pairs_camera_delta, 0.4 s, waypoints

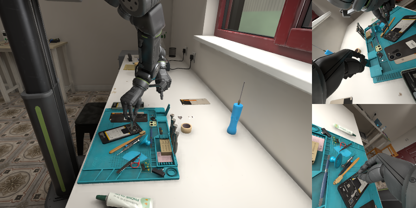R -91 51 668, -10 91 41, -58 28 -76, 0, tips 14 33 104, 21 44 105, 5 47 105, -9 36 47, -18 35 43. L 19 -51 850, -8 89 44, -38 -43 82, 0, tips 28 -65 79, 24 -89 104, 5 -33 54, -8 -32 49, -18 -31 46. Base. Camera 1180, 2 -89 -45

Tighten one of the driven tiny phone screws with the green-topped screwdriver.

R: position x=+0 y=-2 z=+0 thumb thumb_x=+1 thumb_y=+8 thumb_z=-2 index index_x=-2 index_y=-3 index_z=-1 middle middle_x=-1 middle_y=-6 middle_z=-3 ring ring_x=+0 ring_y=+0 ring_z=+0 little little_x=+0 little_y=+0 little_z=+0 | L: position x=+0 y=+0 z=+0 rotation rx=-0.1 ry=+0.0 rz=+0.0 thumb thumb_x=+0 thumb_y=+0 thumb_z=+0 index index_x=+0 index_y=-3 index_z=-2 middle middle_x=+0 middle_y=+0 middle_z=+0 ring ring_x=+0 ring_y=+0 ring_z=+0 little little_x=+0 little_y=+0 little_z=+0 | base forward=+0 left=+0 turn_left=+0.0
